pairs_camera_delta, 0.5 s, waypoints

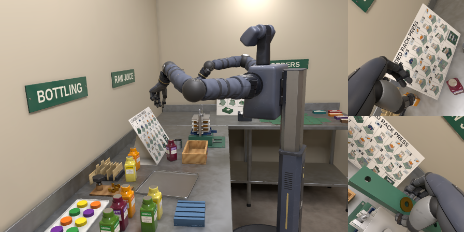R 134 -130 1822, 4 98 21, -100 3 7, 34, tips 15 22 124, 21 71 125, 4 71 125, -13 71 122, -28 67 109. L -71 -59 1471, 4 98 21, 66 13 -74, 20, tips 14 -29 124, 24 -64 125, 6 -64 125, -10 -41 66, -22 -40 59. Base. Camera 1414, -5 -98 -21

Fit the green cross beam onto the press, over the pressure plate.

R: position x=-1 y=-1 z=-2 rotation rx=+0.1 ry=+0.0 rz=+0.0 grip=-15 thumb thumb_x=+2 thumb_y=+34 thumb_z=-12 index index_x=-1 index_y=-19 index_z=-6 middle middle_x=+0 middle_y=-10 middle_z=-3 ring ring_x=+0 ring_y=-6 ring_z=-2 little little_x=+0 little_y=+0 little_z=+0 | L: position x=+0 y=+1 z=-3 rotation rx=+0.1 ry=+0.0 rz=+0.0 grip=-1 thumb thumb_x=+0 thumb_y=+0 thumb_z=+0 middle middle_x=-1 middle_y=+0 middle_z=+0 ring ring_x=+0 ring_y=+0 ring_z=+0 little little_x=+0 little_y=+0 little_z=-1 | base forward=-1 left=+0 turn_left=-6.9
